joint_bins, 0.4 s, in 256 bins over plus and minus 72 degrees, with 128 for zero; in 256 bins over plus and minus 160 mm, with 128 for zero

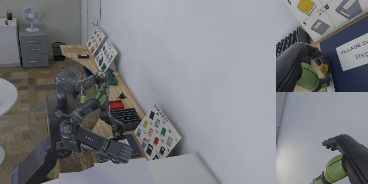R joints 101 45 28 136 70 -103 130, 140 -298 1511, 32 76 56, 75 -56 34, 96, tips 15 -12 123, 21 106 124, 4 106 125, -13 107 122, -28 104 102. L joints 105 25 -130 126 -135 73 -53, 420 104 848, 1 0 -100, -98 -20 -1, 37, tips 15 -21 124, 24 -73 126, 6 -73 125, -10 -40 64, -22 -40 58. Torso joints 392. Base. Camera -91 -1352 2117, 35 80 -50, 93 -34 10

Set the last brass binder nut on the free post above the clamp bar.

128 128 128 128 128 128 128 255 128 128 128 128 128 128 128 128 128 128 128 128 128 128 128 130 128 129 129 130 129 127 95 128 128 128 128 128 128 128 128 128 128 128 129 128 128 128 128 128 128 128
